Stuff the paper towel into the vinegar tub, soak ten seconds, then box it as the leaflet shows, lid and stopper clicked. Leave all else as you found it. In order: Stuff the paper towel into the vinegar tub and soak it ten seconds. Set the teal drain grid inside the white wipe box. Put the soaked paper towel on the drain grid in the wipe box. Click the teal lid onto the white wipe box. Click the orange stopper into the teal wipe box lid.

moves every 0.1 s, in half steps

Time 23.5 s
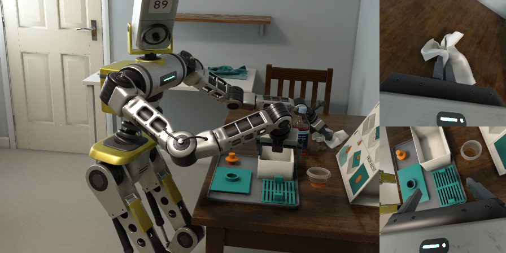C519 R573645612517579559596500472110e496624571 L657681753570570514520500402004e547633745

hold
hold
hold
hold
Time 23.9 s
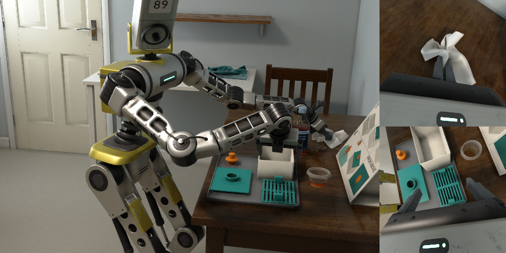C519 R573645612517579559596500472110e496624571 L657681753570570514520500402004e547633745

hold
hold
hold
hold
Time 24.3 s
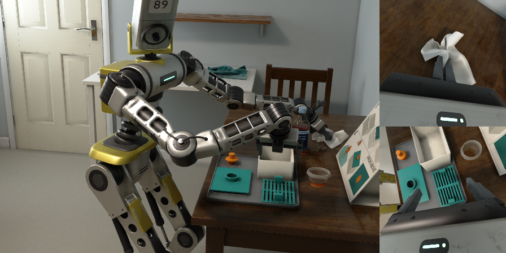C519 R573645612517579559596500472110e496624571 L657681753570570514520500402004e547633745

hold
L498494502
L498476502
L500444500
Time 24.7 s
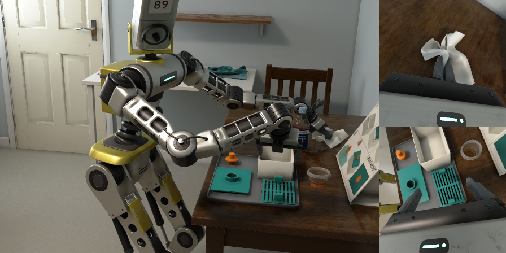C519 R573645612517579559596500472110e496624571 L657679753569571514520500402004e547633746

L500418500
L500402500
L500396498
L497402477500504502500
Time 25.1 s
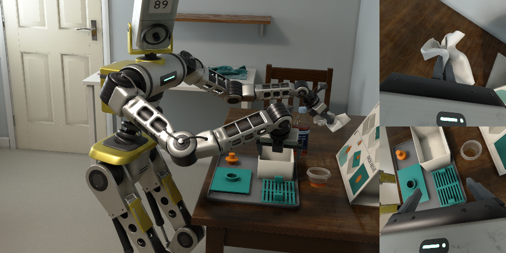C519 R573645612517579559596500472110e496624571 L657659753569571514520500402004e547628751

L492414449499510506500
L487434424498514510500
L482454408500518512500
L477470397499520514500
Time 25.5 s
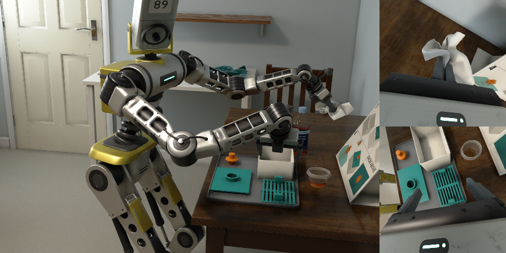C519 R573645612517579559596500472110e496624571 L654644738566575507510500401004e551624749

L473476394499520514500
L469484393499520514500
L465494395499522514500
L462502396501522515500
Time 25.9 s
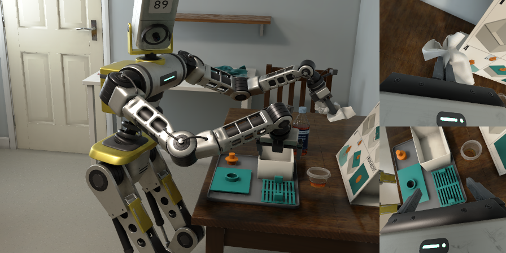C519 R573645612517579559596500472110e496624571 L647640715558582497495500400004e554623743

L460506396501522515500
L460510396501522515500
L458516399503522517500e513510450
L456520399503524517500
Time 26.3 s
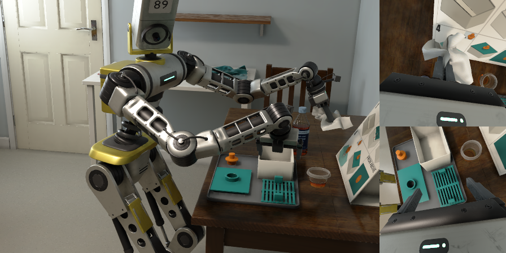C519 R573645612517579559596500472110e496624571 L638642693547588490479500402004e557625734

L456522399503524515500
L455520401505522515500
L455522403505522515500e513492450
L457522403505524515500e511488449
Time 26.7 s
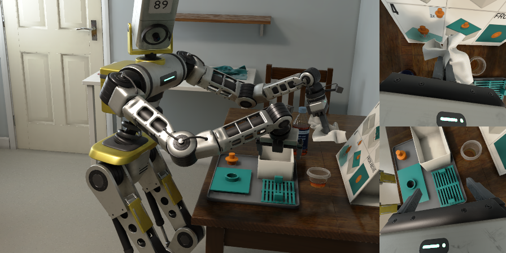C519 R573645612517579559596500472110e496624571 L629647671535593486462500407004e560625723

L457520403507526516500
L458516399507526516500
L458514399509526514500
L462516408509524514500
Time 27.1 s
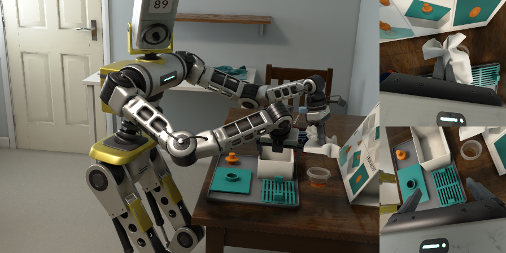C519 R573645612517579559596500472110e496624571 L619651650521597487445500416004e561621707

L466520417508522512500
L479528445505516507500
L491534474504508503500
L499524494
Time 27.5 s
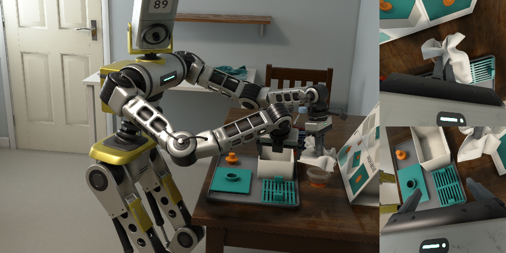C519 R573645612517579559596500472110e496624571 L614657637513599489435500424004e560619696

hold
L500500500
hold
R500500500500500500460 L500502500
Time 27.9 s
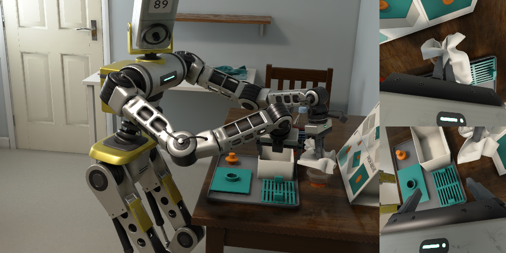C519 R573645612517579559596500472110e496624571 L614658637514598489435501424004e560619696

R501504496496498501460 L500512500
R499508494491498502460 L500524500
R500512490483498505473 L500536500
R499518484474496505500 L500542500
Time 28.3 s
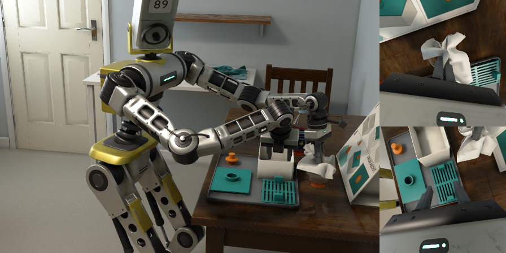C519 R573647610514584552596500473050e497622571 L614664637513599489436501424004e559621696

R500522482470494506500 L500542500
R501526478468494508500 L500540500
R501526478466494507500 L500536500
R499524477466494507500 L500532498
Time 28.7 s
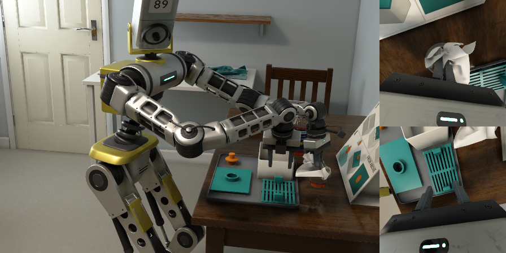C519 R573653606508595530598499478050e500618573 L614672637514598489436500424004e558624696

R499520477468494508500 L502526498
R501520478470496508500 L502524500
R501516484476496505500 L502522500
R500510490483496503500 L500520498
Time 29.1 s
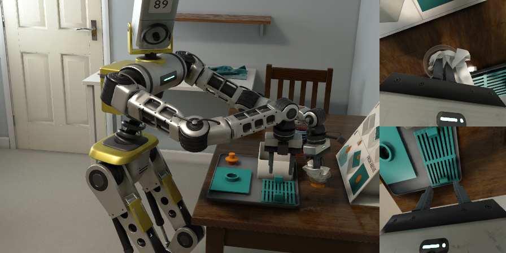C519 R573656602502599511598500482050e503614575 L615677637513599489436500424004e557625695

R499504494491498502500 L502518498
L502518498
R500502500 L500518498
L500516498
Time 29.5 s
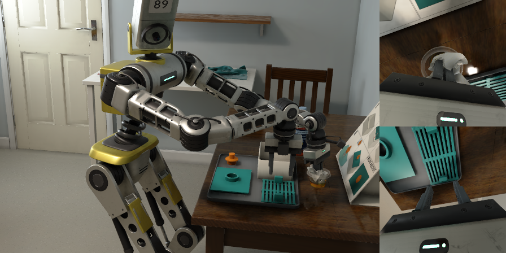C519 R573657601501600509598500482050e504614576 L615680637514598489436501424004e557625694

L500512500
R500500500
hold
hold
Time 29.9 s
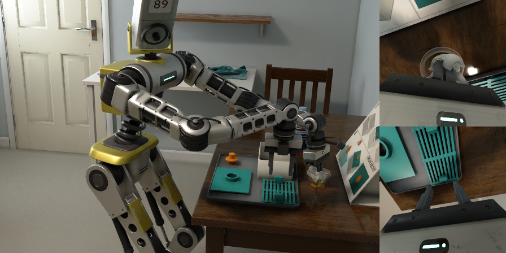C519 R573657601501600509598500482050e504614576 L615681637514598489435501424004e556626693

R500512500
R500528500
R500550500 L500504500500500502500
R502564500
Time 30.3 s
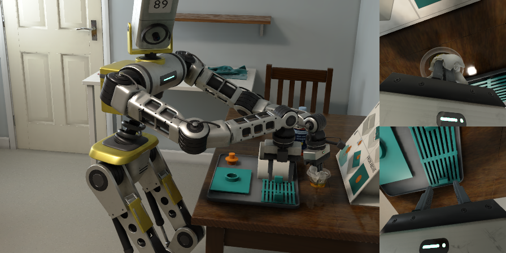C519 R572664601501600509598500482050e503616576 L615681636513598489435500424004e556626693

R502570500
R502564500
R500550500e496526511
R500534500
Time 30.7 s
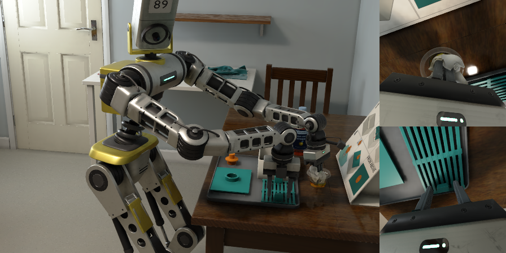C519 R573677602501600509598500482050e502622579 L615681636513598489435500424004e556626693

R500516498
hold
R500500500
hold
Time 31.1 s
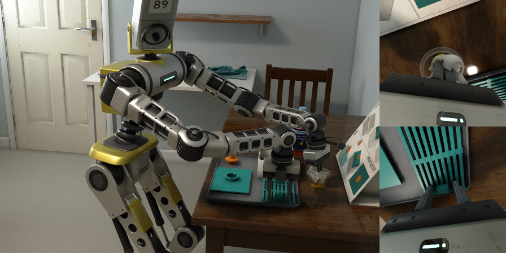C519 R573678601502600509598500482050e502623579 L615681636513598489435500424004e556626693

hold
R500500500500500500460
R500500500500500500460
R500502498500500500467
